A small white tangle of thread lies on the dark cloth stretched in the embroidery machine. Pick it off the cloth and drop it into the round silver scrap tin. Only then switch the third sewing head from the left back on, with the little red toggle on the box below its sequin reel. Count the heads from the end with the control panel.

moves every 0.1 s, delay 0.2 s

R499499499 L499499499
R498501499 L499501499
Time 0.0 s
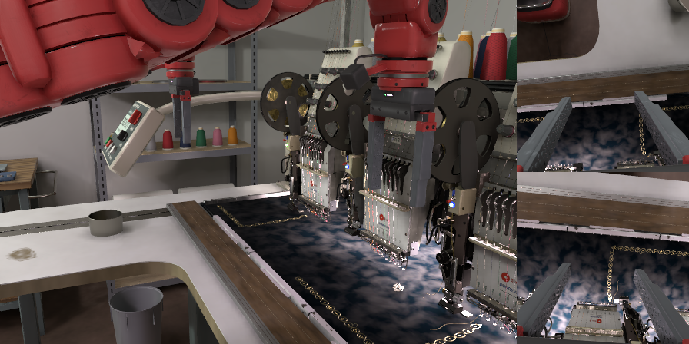C513 R546542401500600500461500592080e509475368 L453542520500600500461500592080e444480472

R498506499e501506502 L499505499e501507501
R498513499e501514502 L499512499e501514501
R499521498e501521502 L499520499e501521501
R499527498e501527502 L499528499e501527501
R499531499e501530502 L499532499e501530500
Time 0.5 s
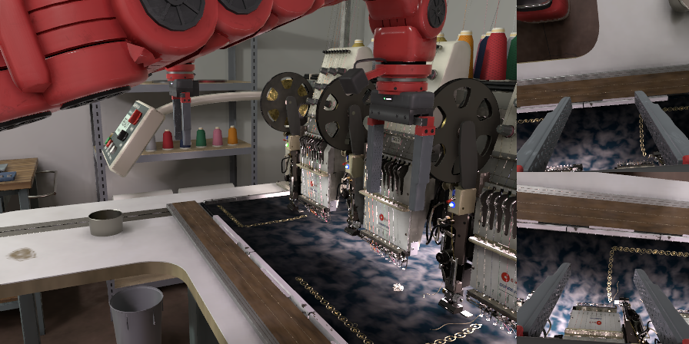C513 R546545401500600500461500592080e509479368 L453545520500600500461500592080e444484472

R499530499e501530502 L499530499e501530501
R499529499e501529502 L499529499e501529501
R499528499e501529502 L499528499e501529501
R499528499e501528502 L499528499e501529501
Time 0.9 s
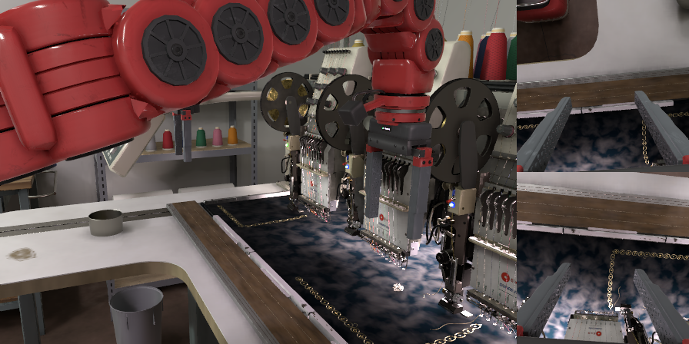C513 R546556401500600500461500592080e509489368 L453556520500600500461500592080e444494472

R499528499e501528502 L499527499e501529501
R499528499e501528502 L499527499e501529501
R499526499e501527502 L499526499e501528501
R499526499e501528502 L499527499e501528501
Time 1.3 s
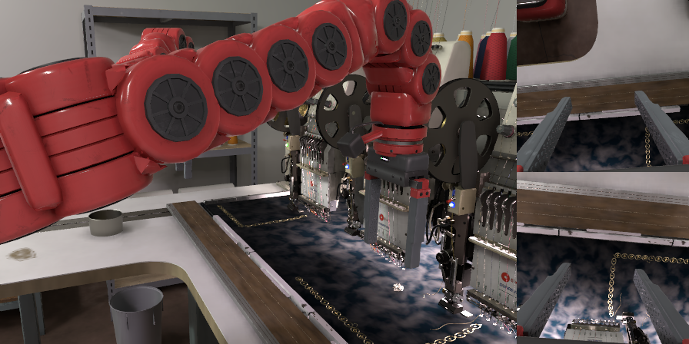C513 R546566401500600500461500592080e509499368 L453566520500600500461500592080e444503472

R499526499e501527502 L499526499e501528501
R499525499e501527502 L499524499e501528501
R499520499e501523502 L499520499e501525501
R499513499 L500513499e502517501
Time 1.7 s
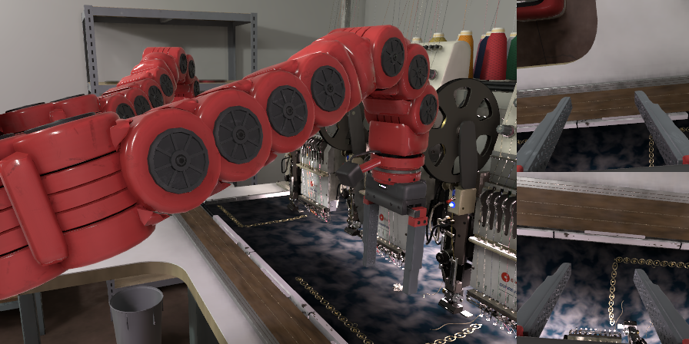C513 R546575401500600500461500592080e509508368 L453575520500600500461500592080e444513472

hold
R498501498 L499501499
hold
hold
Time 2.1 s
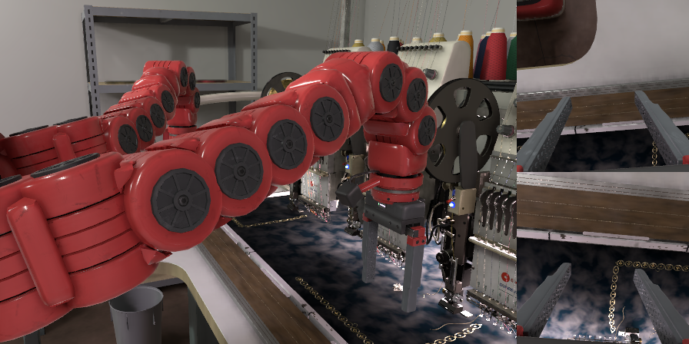C513 R546579401500600500461500592080e509512368 L453580520500600500461500592080e444517472

hold
L508503502501500499494
L518508504502500499481
Re501500503 L534514507504500498500e515508503
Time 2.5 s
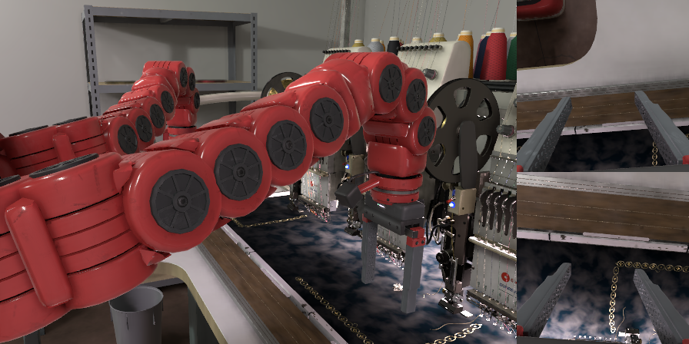C513 R546580401500600500461500592080e509512368 L453580520500600500461500592080e444517472

Re502500503 L546519509505500497470e519513504
Re502500503 L556523509506500496500e522514502
Re500500502 L560525506506500494486e524513500
Re501499502 L563523500506500493500e524519495
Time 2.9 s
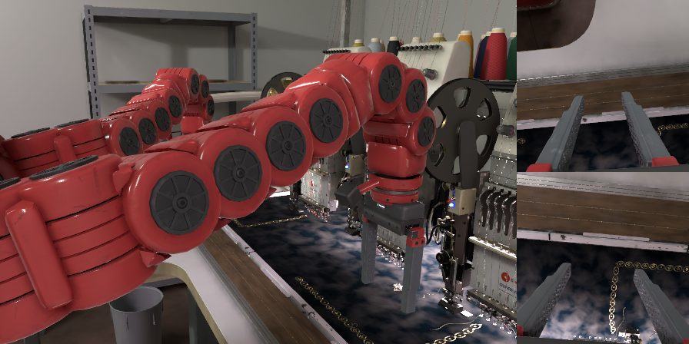C513 R546580401500600500461500592080e509513368 L467586523502600504461497592045e450520473

Re501499502 L565521494507499491500e523520490
L566517486507499490500e524517481
Re502501503 L566514479507500489500e523513476
L564510473506500488500
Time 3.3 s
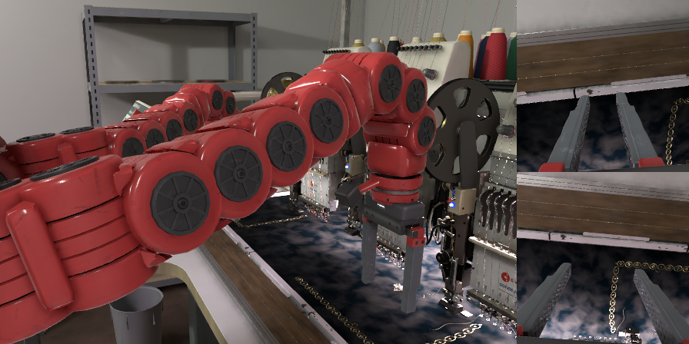C513 R546579401500600500461500592080e509512368 L488594522510599511460494591033e458526470

Re501499502 L562507468506500487500e518516467
Re501499503 L560505464506500485500e515523462
L559503460506501485500
L557501458507501484500
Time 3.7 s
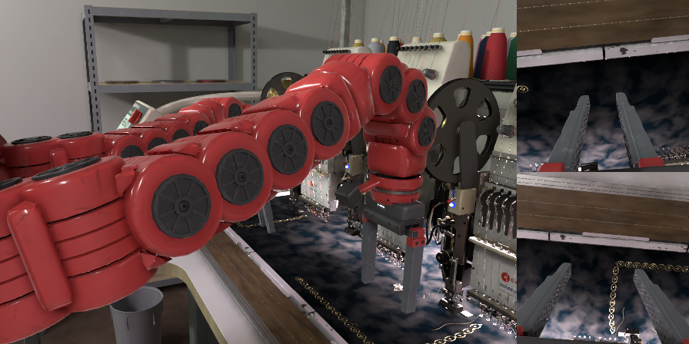C513 R546580401500600500461500592080e509513368 L509598512523596517459494591033e464531460

L552502457506500484500
Re501499501 L541501464505500486500e502525465
L529498473504500489500e495536482
L522498479504500492500e489544494
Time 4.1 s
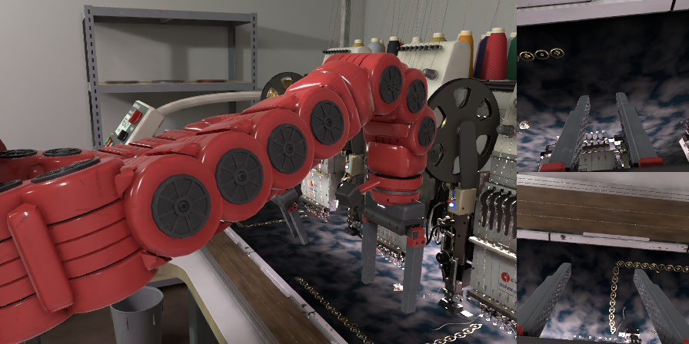C513 R546580401500600500461500592080e509513368 L527598498540589523458495591033e466536445

L519500479503501493500e489539500
L518502477502501493500e490532500
L522501473503501490500e488532500
L529499465504502487500e485536500
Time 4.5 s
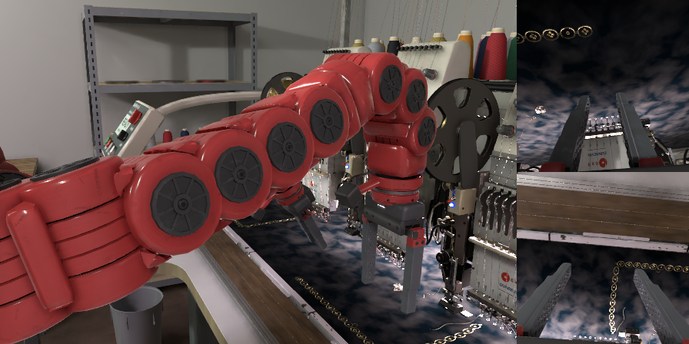C513 R546580401500600500461500592080e509513368 L535598492547584527458495591033e463549443

L534499456506502483500e484543500
L537501448506503481500e487547497
L538503446505503480500e493545489
L538505454504503481500e503537481
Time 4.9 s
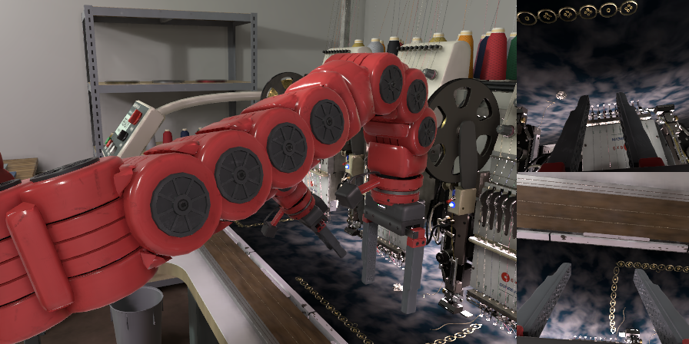C513 R546580401500600500461500592080e509513368 L545598478561573531459496591033e458562443

L538509470503502485500e512527475
L538514489
L533519504
L526520509
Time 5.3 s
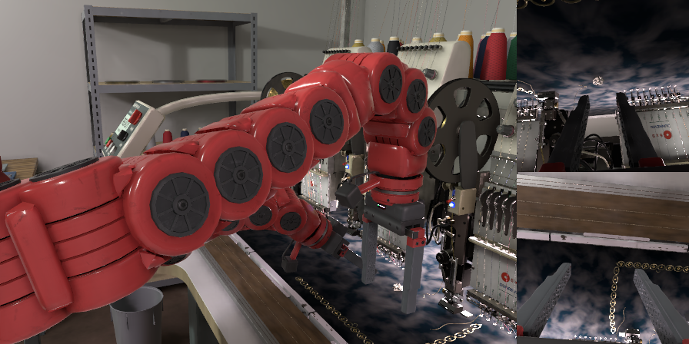C513 R546580401500600500461500592080e509513368 L559601466574560532461500592033e460572436

L518515508
hold
L503501502
hold
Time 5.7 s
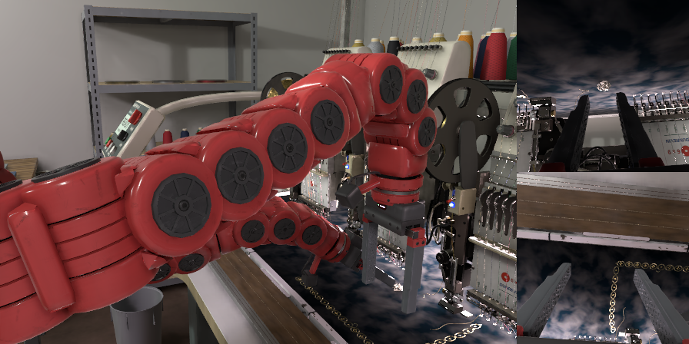C513 R546580401500600500461500592080e509513368 L566607469574559531461500592033e468571431

hold
hold
L499499500
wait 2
L498497500
hold
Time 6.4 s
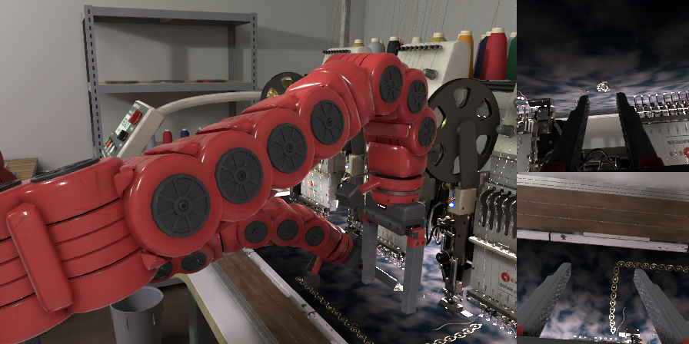C513 R546580401500600500461500592080e509513368 L567608469574559532461500592033e468571431

hold
hold
L504503503
L510508506
L514512508500500499500
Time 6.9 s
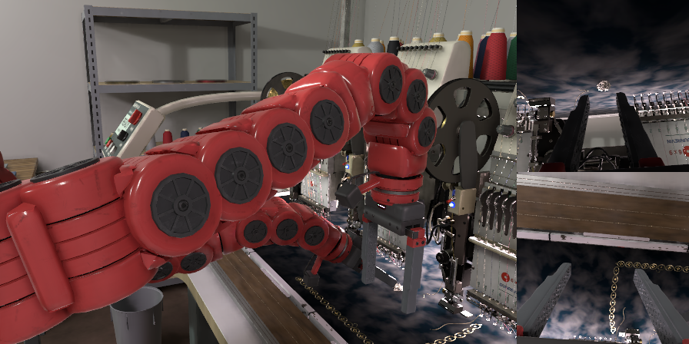C513 R546580401500600500461500592080e509513368 L566607469574559532461500592033e468571431

L515513508
L515511507500499499500
L512510505500500500500
L507505501
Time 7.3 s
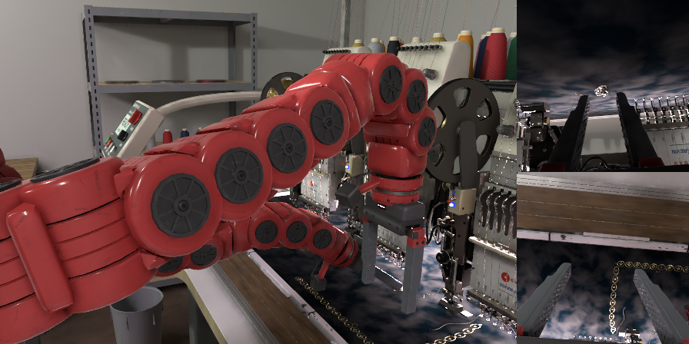C513 R546580401500600500461500592080e509513368 L571612472574559532460500592033e475567430

hold
L499499500
L499498499500500500477
hold
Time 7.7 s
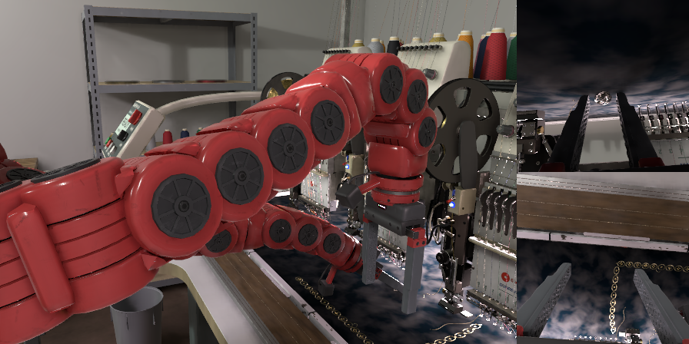C513 R546580401500600500461500592080e509513368 L574614473575558532461500592033e478564430

hold
L498499500
hold
hold
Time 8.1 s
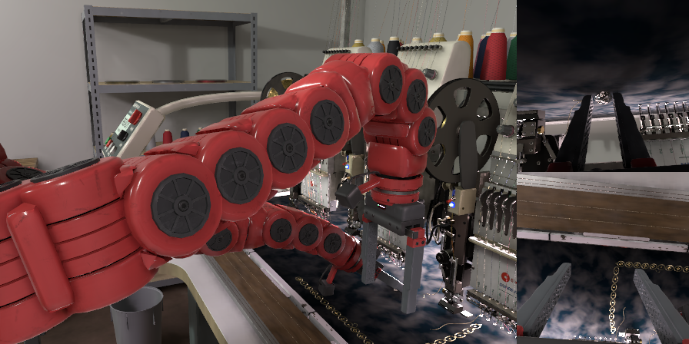C513 R546580401500600500461500592080e509513368 L575614473575558532461500592018e478563430

L499499500500500500494
hold
L498498500
L493495498500500500505
